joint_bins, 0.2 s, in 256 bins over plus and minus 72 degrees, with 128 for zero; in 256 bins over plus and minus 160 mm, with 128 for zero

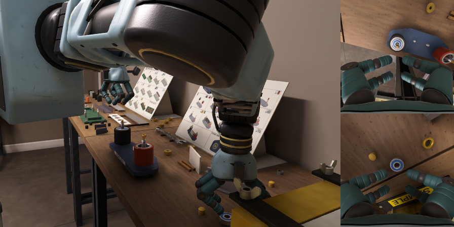R joints 76 105 -102 133 -105 70 -105, 284 -386 30, 0 0 -100, 72 -70 0, 30, tips 19 -23 109, 19 23 109, -19 23 109, -19 -23 109. L joints 103 42 -96 133 -81 86 1, 319 96 167, 0 0 -100, 2 -100 0, 16, tips 19 16 109, 19 -16 109, -19 -16 109, -19 16 109. Torso joints 732. Base. Camera -129 -654 334, 66 72 -21, 74 -67 3

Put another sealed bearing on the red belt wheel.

131 127 120 126 124 124 128 70 128 128 128 128 128 128 128 128 128 128 128 128 128 128 128 128 128 128 128 36 128 128 128 128 128 128 128 128 128 128 128 128 128 128 128 128
